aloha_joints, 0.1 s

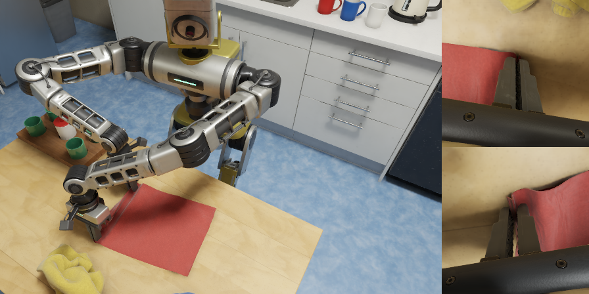R joints 99 34 -116 122 -95 64 -93, 338 -93 814, 0 8 -100, 0 100 8, 7. L joints 88 -15 -108 46 -89 75 -122, 526 -91 815, 17 6 -98, -6 -99 -8, 3. Torso joints 346. Base. Camera 832 422 1691, -64 -27 -72, -40 92 1
[1.543, -0.261, -1.893, 0.800, -1.551, 1.303, -2.126, 0.02, 1.726, 0.596, -2.029, 2.128, -1.657, 1.113, -1.620, 0.06, 0.346, 0.000, 0.000, 0.000]

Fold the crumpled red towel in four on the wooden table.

[1.542, -0.255, -1.896, 0.807, -1.554, 1.300, -2.125, 0.00, 1.719, 0.590, -2.031, 2.123, -1.657, 1.110, -1.620, 0.07, 0.346, 0.000, 0.000, 0.000]
